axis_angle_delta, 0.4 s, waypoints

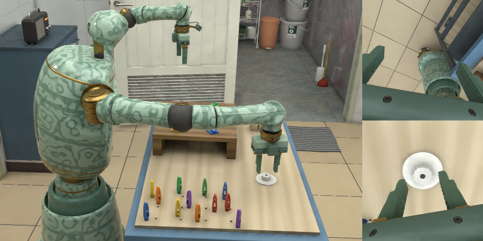R 656 -463 58, 1 0 -100, 99 -11 1, 48. L 526 298 216, -1 0 -100, 0 -100 0, 110. Base. Camera 99 -1628 864, 19 87 -44, 98 -21 1

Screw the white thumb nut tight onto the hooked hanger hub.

right position: 0.0 0.0 -2.6; rotation: -0.11 0.95 -0.28 0.1
left position: 0.0 0.0 0.0
base: 0.0 0.0 0.0
